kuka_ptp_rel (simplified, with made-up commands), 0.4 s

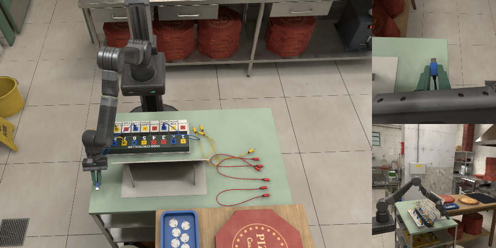R joints 12 60 65 20 20 145, 771 -190 74, 60 -1 -80, 8 -99 8, 14. Torso joints 537. Base. Camera 1491 225 1536, -58 1 -81, 3 100 -1

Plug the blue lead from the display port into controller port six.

PTP_REL {A1 2.64, A2 -8.64, A3 2.86, A4 15.74, A5 -3.01, A6 -36.72}
GRIP(0.0)
